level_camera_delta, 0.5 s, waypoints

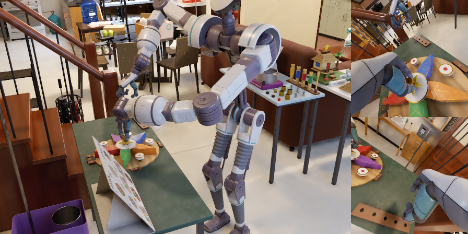R -333 854 2063, 0 100 0, -93 0 -36, 23, tips 24 28 133, 25 89 135, 8 55 93. L -303 915 1674, 0 100 0, 36 0 -93, 19, tips 22 -40 153, 30 -80 155, 5 -79 154. Camera 1819, -1 43 90, 100 3 0

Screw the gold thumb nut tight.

R500500500500500500499t500500500i500500500m500500499 L497500498500614499485t500488497i500508498m501505498
